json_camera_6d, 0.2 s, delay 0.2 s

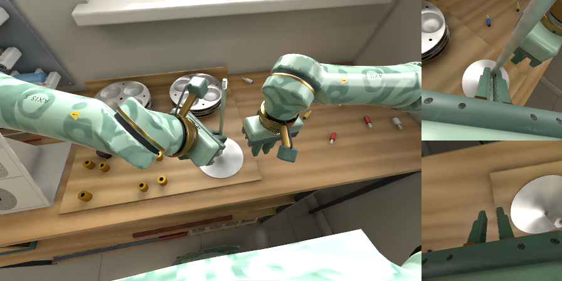R 130 25 448, 1 55 84, -97 20 -13, 19. L 19 -7 396, 54 1 84, 64 64 -42, 7. Base. Camera 438, 0 -55 -84
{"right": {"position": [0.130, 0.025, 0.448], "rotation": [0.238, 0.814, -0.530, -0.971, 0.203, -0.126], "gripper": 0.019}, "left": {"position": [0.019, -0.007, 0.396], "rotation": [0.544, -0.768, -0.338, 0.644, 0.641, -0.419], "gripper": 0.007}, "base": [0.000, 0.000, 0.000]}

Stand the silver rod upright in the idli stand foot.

{"right": {"position": [0.130, 0.025, 0.448], "rotation": [0.238, 0.814, -0.530, -0.971, 0.202, -0.126], "gripper": 0.019}, "left": {"position": [0.022, -0.007, 0.399], "rotation": [0.544, -0.768, -0.338, 0.644, 0.640, -0.419], "gripper": 0.000}, "base": [0.000, 0.000, 0.000]}
